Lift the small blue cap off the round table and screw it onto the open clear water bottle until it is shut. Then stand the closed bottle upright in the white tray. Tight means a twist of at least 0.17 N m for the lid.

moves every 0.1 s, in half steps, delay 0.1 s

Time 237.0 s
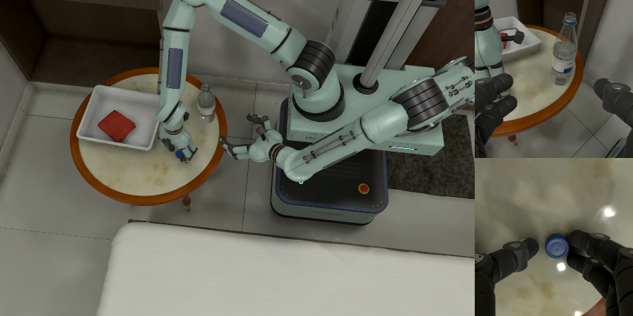C565 R458834416500600500586500449032t500472677i515526678m485526678e477703478 L511790414441547566569487571097t500561677i515441678m485441678e610690378

Rt500505500i500495500m500495500
Rt500506500i500495500m500495500
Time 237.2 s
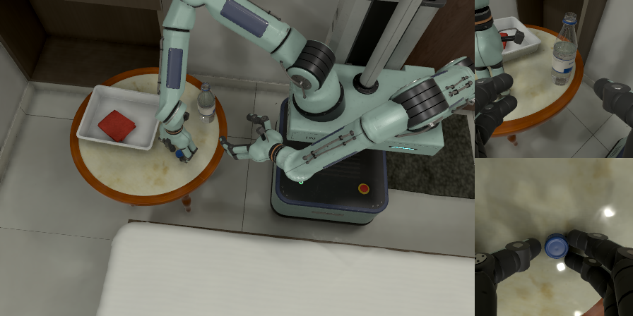C565 R458834416500600500586500449027t500474677i515523678m485523678e477703478 L511790414441547566569487571097t500561677i515441678m485441678e610690378

Ri500495500m500495500
Rt500502499i500499499m500499499
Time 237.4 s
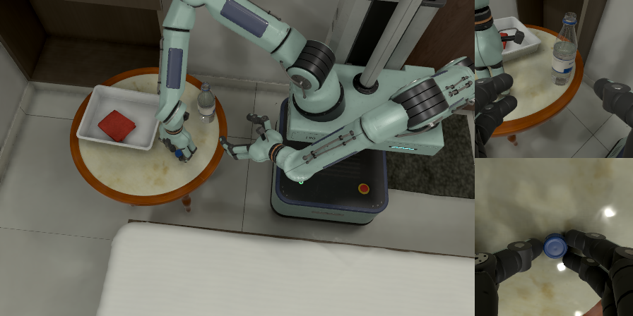C565 R458834416499600500586501449023t500476677i515521679m485521679e477703478 L511790414441547566569487571097t500561677i515441678m485441678e610690378

Rt500507497i500496498m500496498
Rt500512495i500492497m500492497
Rt500514495i500490497m500490497
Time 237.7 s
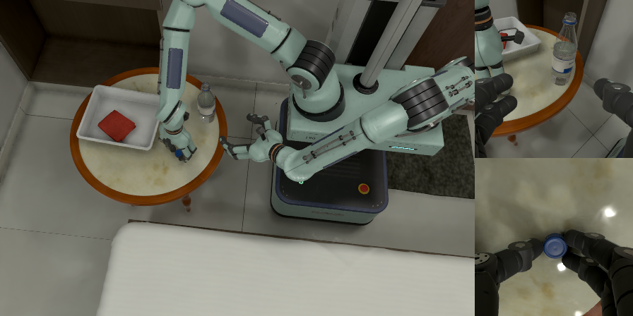C565 R458834416499600500586501449022t500476676i515521678m485521678e477703478 L511790414441547566569487571097t500561677i515441678m485441678e610690378

Rm500490497
R502496502
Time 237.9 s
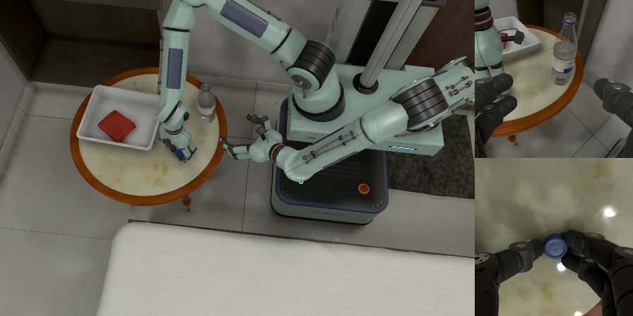C565 R458834416500600500586500449021t500477676i515521678m485521678e477703478 L511790414441547566569487571097t500561677i515441678m485441678e610690378

R502478500
R500452500500498500500i500490497
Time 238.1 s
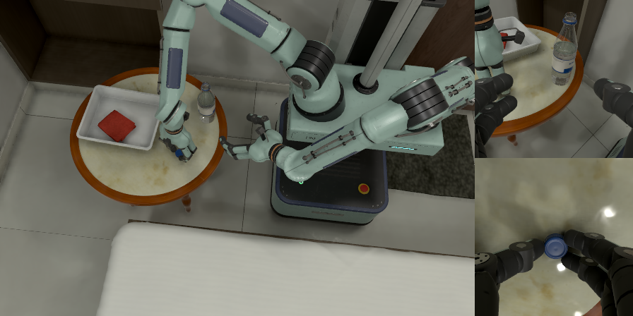C565 R458833416500600500586500449021t500478676i515521678m485521678e478702478 L511790414441547566569487571097t500561677i515441678m485441678e610690378

R500422500500496500500
R500404502500494500500 L498502504500500502500
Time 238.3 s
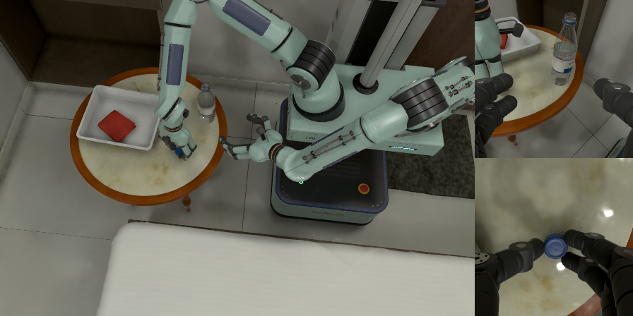C565 R458825416500600500587501451021t500478676i515521678m485521678e481696478 L511790414441547566569487571097t500561677i515441678m485441678e610690378

R500392500500490500500 L489516521502504506500
R500388500500488498500 L477532541501510510500
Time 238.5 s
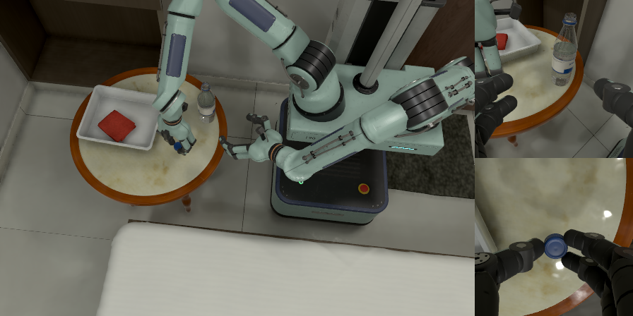C565 R458814416499600500588501453021t500478676i515521678m485521678e487688479 L510791416441545567570488570097t500561677i515441678m485441678e609692377

R504386504500488498500 L466548560501514514500
R507390510500488498500 L460554570501514518500e447572511
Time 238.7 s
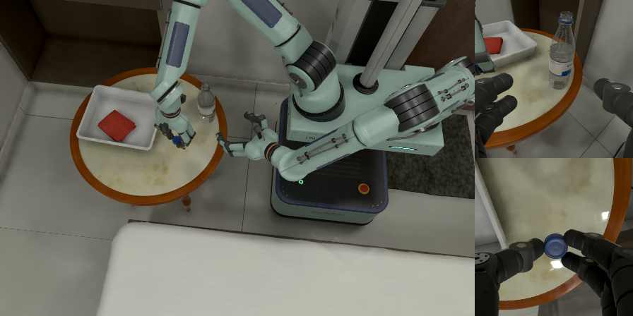C565 R458802417500600500590500457021t500478676i515521678m485521678e493680479 L507796422442543570574491567097t500561677i515441678m485441678e604698378

R513406521500488500500e560452526 L460552568503512516500
R518424531500488498500e551482551 L462546562503508514500
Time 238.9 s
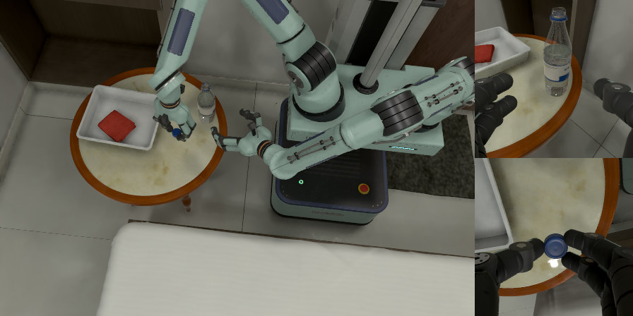C565 R460792418499600500592501461021t500478676i515521678m485521678e500674481 L503802429444538573578495563097t500561677i515441678m485441678e598706379

R525436544500488498500e545508577 L464538556501506512500
R534442558500486498500e546526599 L469532550499504508500
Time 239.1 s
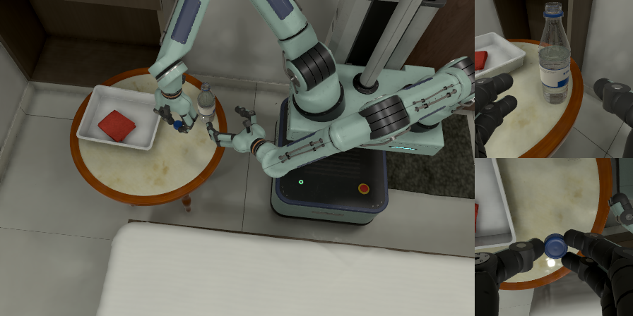C565 R462785422500600500594500465021t500478676i515521678m485521678e505674489 L499806435444535575580498560097t500561677i515441678m485441678e595713381

R542448571500486500500e553536608 L471522540500502504500
R547460581500488500500e566530598 L483514523500500502500
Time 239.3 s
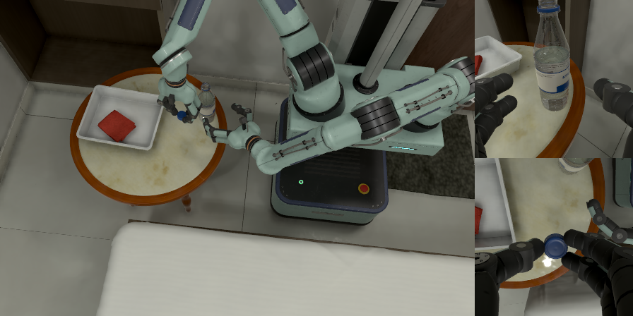C565 R466780429499600500595501470021t500478676i515521678m485521678e511678500 L496808440444535576580500559097t500561677i515441678m485441678e592716383

R551468587500488498500e581516581
R552476591502488498500e592510572 L500500500
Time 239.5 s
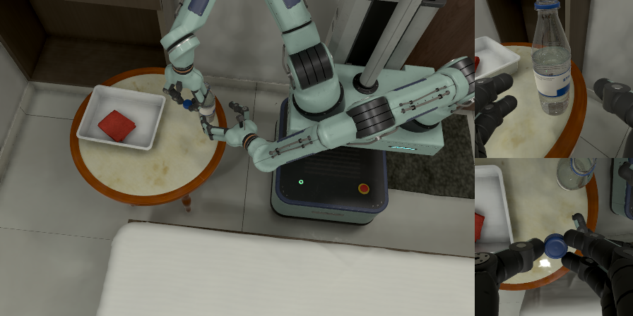C565 R471776438499600499597500474021t500478676i515521678m485521678e519680509 L495809441444534576580500559097t500561677i515441678m485441678e591717384

R554484592502488498500
R549490581500490498500
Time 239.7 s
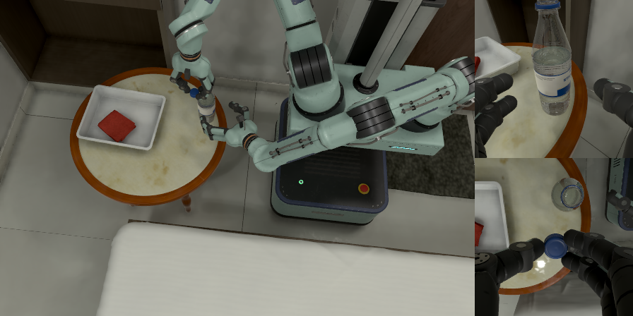C565 R477774447499600500598500478021t500478676i515521678m485521678e529681516 L495809441444534575580500560097t500561677i515441678m485441678e591717384

R540492567500492498500
R525496542502494500500
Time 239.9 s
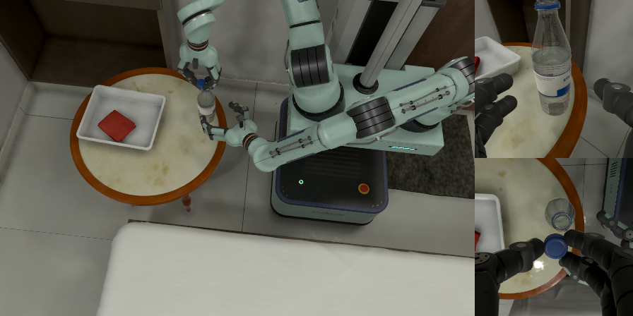C565 R481773455500600499598500481021t500478676i515521678m485521678e538682520 L495809441444534575580500560097t500561677i515441678m485441678e591717384

R509498519
hold
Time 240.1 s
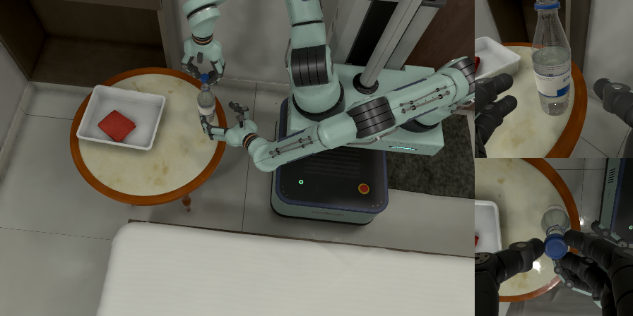C565 R483773457499600500599501483021t500478676i515521678m485521678e540682521 L495809441444534575580500560097t500561677i515441678m485441678e591717384

hold
hold
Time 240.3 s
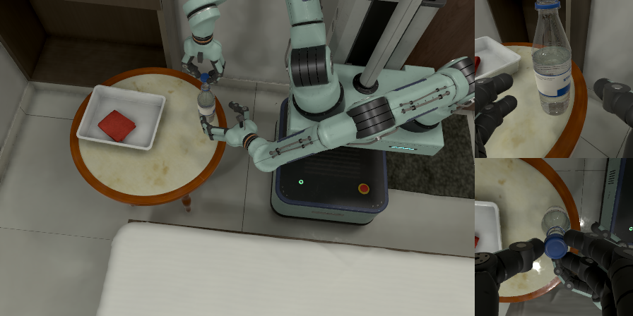C565 R482773457499600500599501483021t500478676i515521678m485521678e540682521 L495809441444534575580500560097t500561677i515441678m485441678e591717384

R502516498 L485508521
R502532496e484514507 L469518542t500499500i500501500m500501500
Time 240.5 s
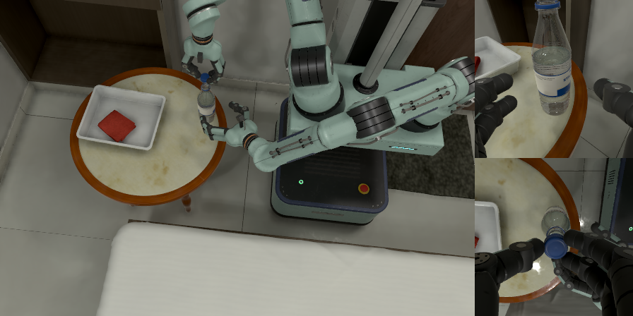C565 R483774457499600500598501483021t500478676i515521678m485521678e540682521 L494809442444534575580500560097t500561677i515441678m485441678e590718385

R502538498 L460526558t500496500i500504500m500504500
R502532500 L458524555
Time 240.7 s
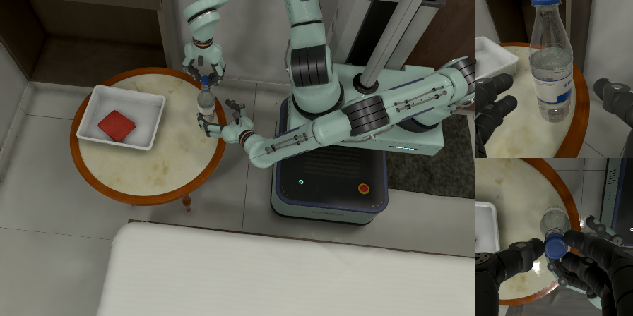C565 R483778457500600500598500483021t500478676i515521678m485521678e538684522 L490812448444534576580500559095t500560677i515442678m485442678e587721389

R502526500 L465520548t500496500i500504500m500504500
R500520498 L474516536i500505500m500505500
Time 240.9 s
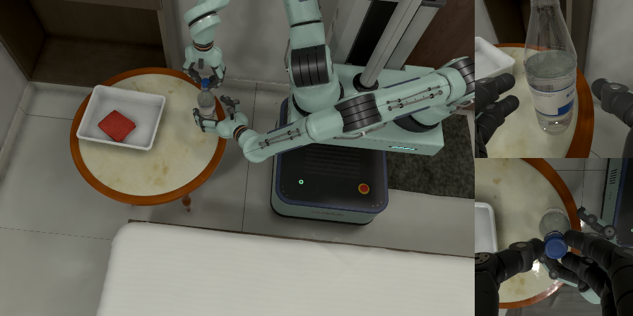C565 R483781457500600500598500483020t500478676i515521678m485521677e537684522 L486814453444534576581500559090t500557677i515444678m485444678e584725393

L485508519
R500510500 Lt500498500
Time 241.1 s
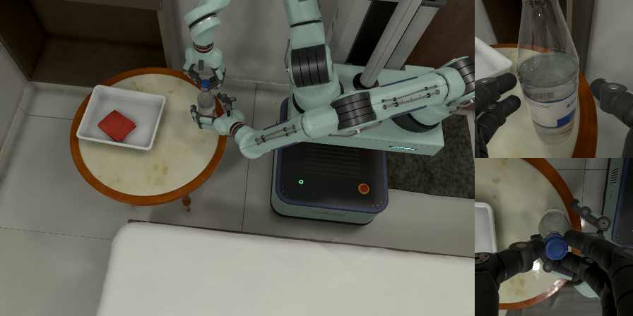C565 R483781456499600500598501483020t500478676i515521678m485521677e536684522 L484815456444534576580500559086t500556677i515447678m485447678e583727395

Lt500499500i500501500m500501500
R502508500 Lt500496500i500503500m500503500
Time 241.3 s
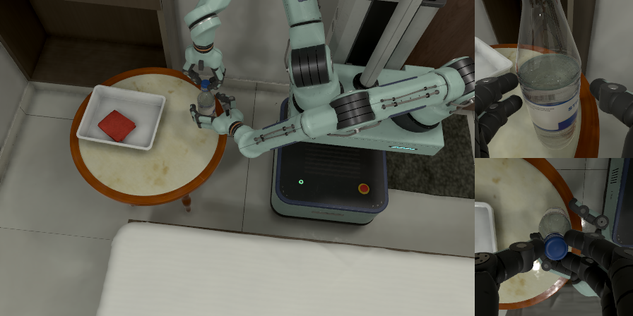C565 R483782456499600500598501483020t500478676i515522678m485521677e536685522 L484815456444534575580500560084t500555677i515448678m485448678e583727395

R502508500500500498500t500511497i500488496 Lt500499500i500501500m500501500
L500500500t500496500i500504500m500504500
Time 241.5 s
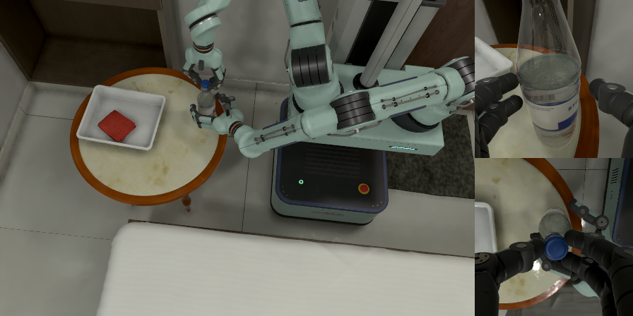C565 R483782456499600500598501483020t500478676i515522678m485521677e536685522 L484815455444534575580500560081t500553677i515449678m485449678e583727395

Lt500495500i500505500m500505500
hold
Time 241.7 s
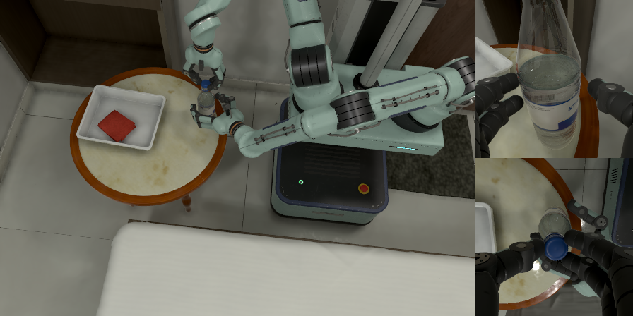C565 R483782456500600500598500483020t500478676i515521678m485521677e536685522 L484815456444534575580500560077t500551677i515451678m485451678e583727395

Lt500495500i500505500m500505500
Lt500495500i500505500m500505500
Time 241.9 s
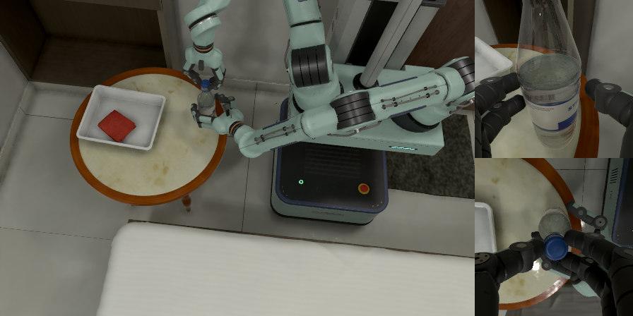C565 R483782456500600500598501483020t500478676i515521678m485521677e536685522 L484815456444534575580500560072t500549677i515454678m485454678e583727395

Lt500495500i500505500m500505500
Lt500495500i500505500m500505500
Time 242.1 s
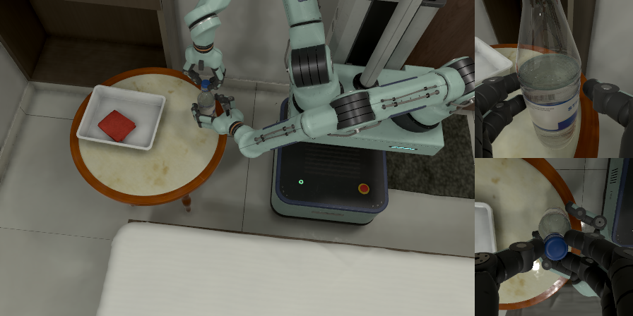C565 R483782456499600500598501483020t500478676i515521678m485521677e536685522 L484815456444534575580500560066t500545677i515457678m485457678e583727395

Lt500495500i500505500m500501500
Lt500495500i500501500
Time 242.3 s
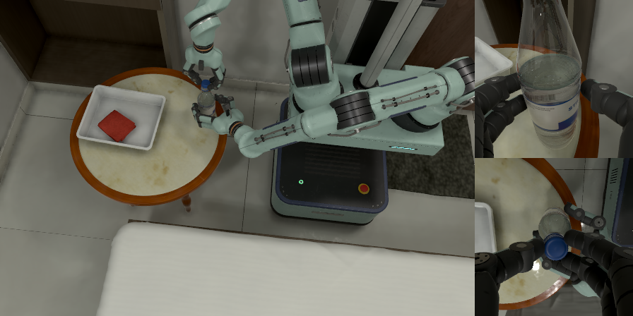C565 R483782456500600500598500483020t500478676i515521678m485521677e536685522 L484815455444534575580500560062t500543677i515459679m485458678e583727395

Lt500495500
Lt500495500
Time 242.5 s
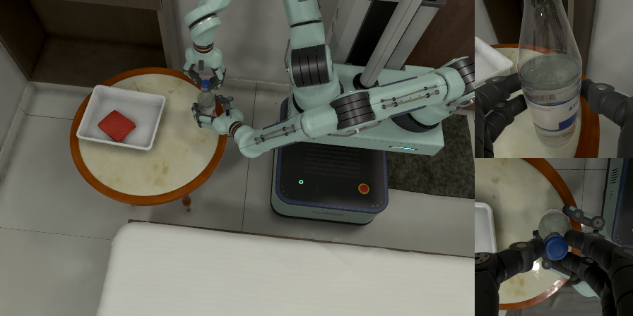C565 R483782456500600500598500483020t500478676i515521678m485521677e536685522 L484815455444534575580500560060t500540677i515458679m485457678e583727395

Lt500498500
Lt500495499i500506499m500505499
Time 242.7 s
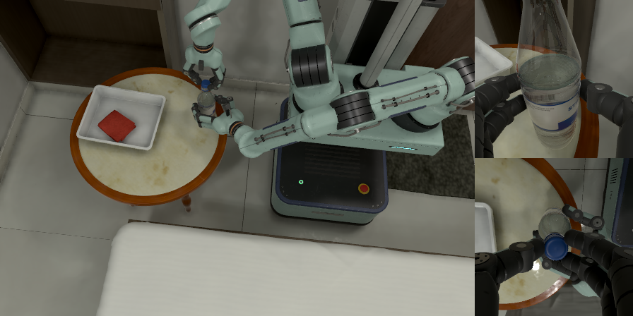C565 R483782456500600500598500483020t500478676i515521678m485521677e536685522 L484815456444534575580500560059t500539677i515458679m485457678e583727395

Lt500490497i500510498m500510498
Lt500486496i500513497m500513497
Li500512498m500512498
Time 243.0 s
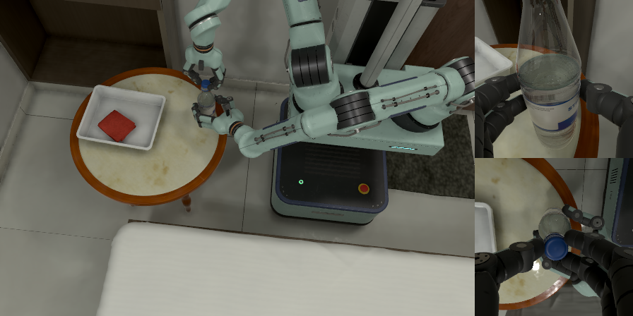C565 R483782456500600500598500483020t500478676i515521678m485521677e536685522 L484815456444534575580500560056t500537676i515459678m485458678e583727395

Lt500486497i500512498m500512498
R500502500
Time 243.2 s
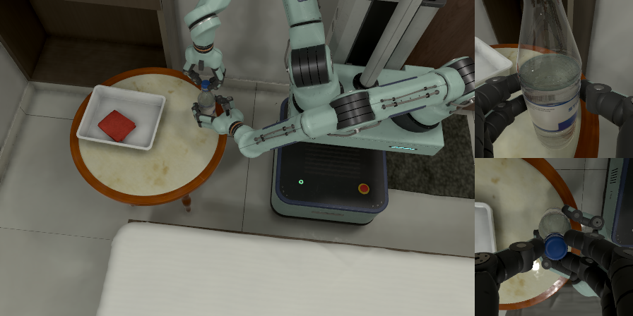C565 R483783456500600500598500483020t500477676i515520678m485520677e536685522 L484815456444534575580500560055t500537676i515460678m485459678e583727395

hold
hold
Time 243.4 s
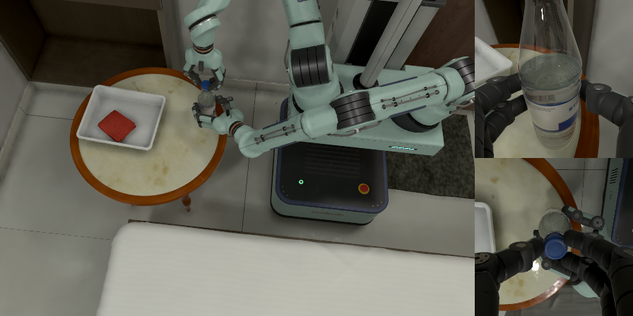C565 R483782456500600500598500483020t500477676i515520677m485520678e536685522 L484815455444535575580500560055t500537676i515460678m485459677e583727395

R500502500t500518493i500486494m500486495 L500500500
R500504502500504500500t500519492i500485494m500485495
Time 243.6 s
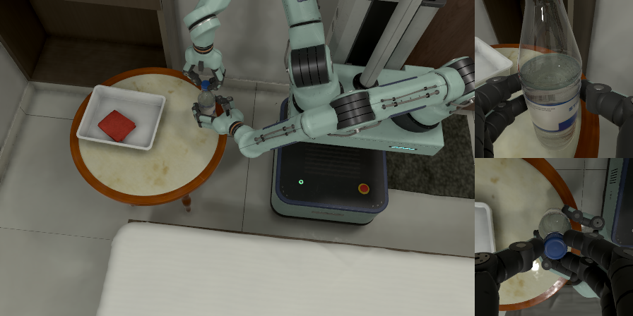C565 R483782456500600500598500483020t500477676i515520677m485520678e536685522 L484815455444535575580500560055t500537676i515460678m485459677e583727395

R500504502500524500500t500520492i500485494
R502502502500548500500
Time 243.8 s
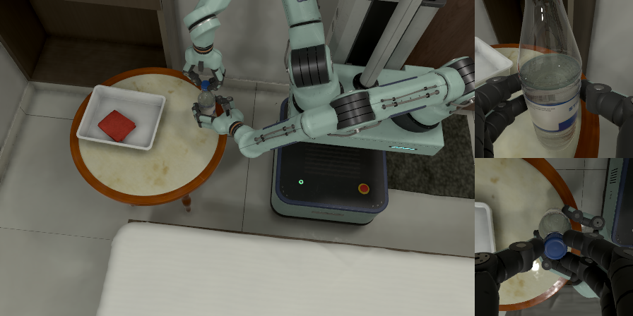C565 R483783456500600500598500480020t500478676i515520677m485520677e536684522 L484815455444535575580500560055t500537676i515460678m485459677e583727395

R502502502500572500500e514458471
R502502502500588500500e524418435
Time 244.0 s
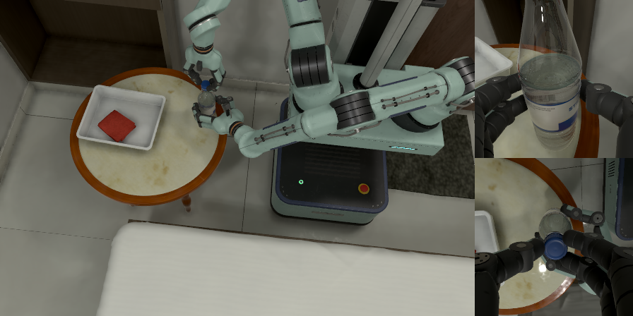C565 R483783456500600500592500461020t500478676i515520677m485520678e537681519 L484815455444535575580500560055t500537676i515460678m485459677e583727395

R502502502500594500500e528398410
R502504502498594500500e521420421
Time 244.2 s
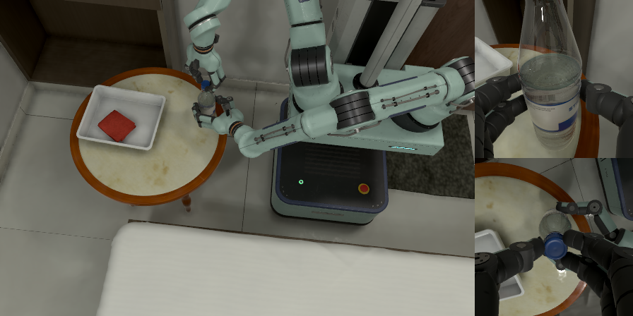C565 R483783457500600501575500434020t500478676i515520677m485520678e539671510 L484815455444535575580500560055t500537676i515460678m485459678e583727395

R502504502498594500500
R502502502500594500500
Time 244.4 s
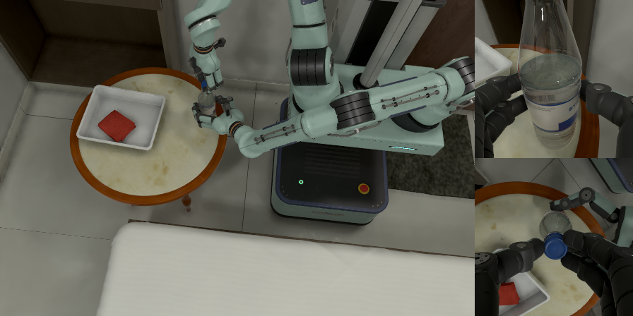C565 R483783457500600500550500413020t500478676i515520677m485520678e541665504 L484815455444534575580500560055t500537676i515460678m485459678e583727395

R502502502500594500500
R502502502500596500500e506478468
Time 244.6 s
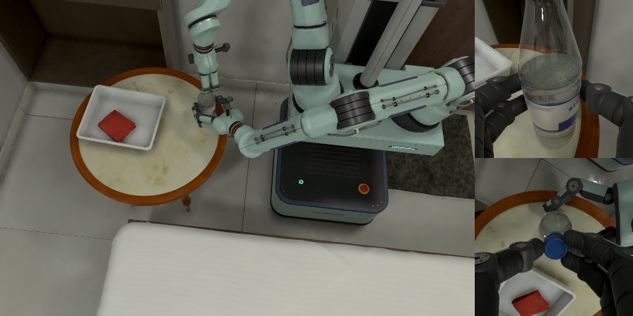C565 R483783457500600500519500402020t500478676i515520677m485520678e541662500 L484815455444534575580500560055t500537676i515460678m485459678e583727395

R502502502500598500500
R502502500500598500500
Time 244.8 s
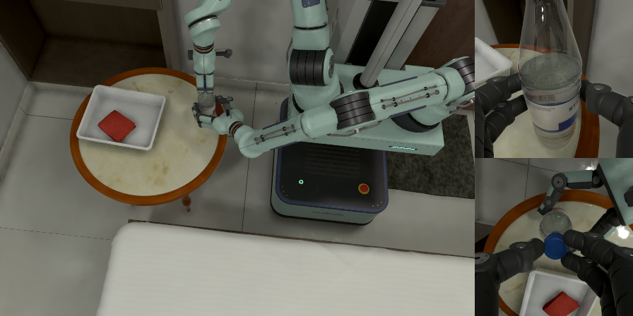C565 R483783457500600500485500401020t500478676i515520677m485520678e542660497 L484815456444535575580500560055t500537676i515460678m485459677e583727395

R504502500500600500500
R502502500500602502500
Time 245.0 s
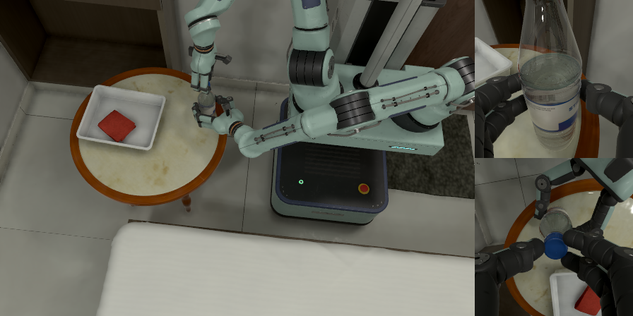C565 R484783457500600500452500412020t500478676i515520677m485520678e543657492 L484815455444535575580500560055t500537676i515460678m485459677e583727395

R502502500500602500500
R502504498500604500500
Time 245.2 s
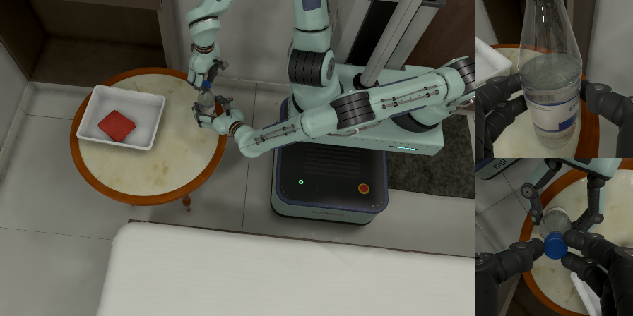C565 R484783457500600500424500435020t500478676i515520677m485520678e543654487 L484815455444535575580500560055t500537676i515461678m485459678e583727395

R500502498500606500500e499480454
R502502498500606500500
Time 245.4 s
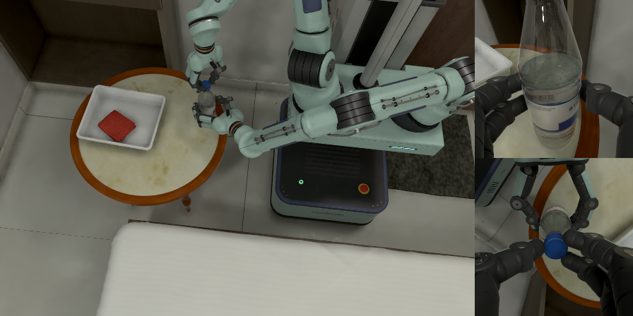C565 R484783456500600500406500466020t500478676i515520677m485520678e543652482 L484815455444535575580500560055t500537676i515461678m485459678e583727395

R502502500500606500500
R500502500500606500500
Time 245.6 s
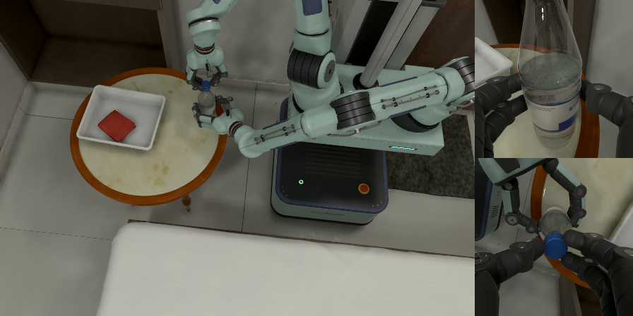C565 R484783456500600500400500503020t500478676i515520677m485520678e543651478 L484815455444535575580500560055t500537676i515461678m485459678e583727395

R500502498500606500500
R500502498500606500500m500484494
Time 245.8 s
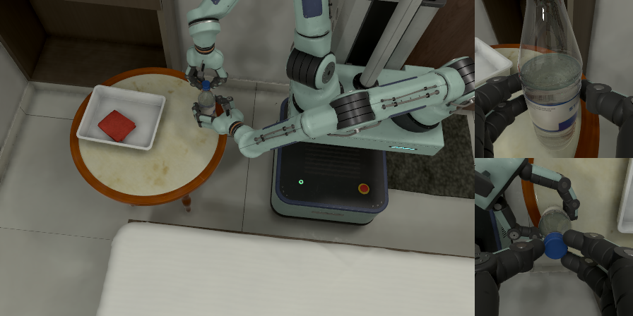C565 R484783456500600500408500539020t500478676i515520677m485520678e543649473 L484815455444535575580500560055t500537676i515461678m485459677e583727395

R500502500500604500500
R498502500500602500500
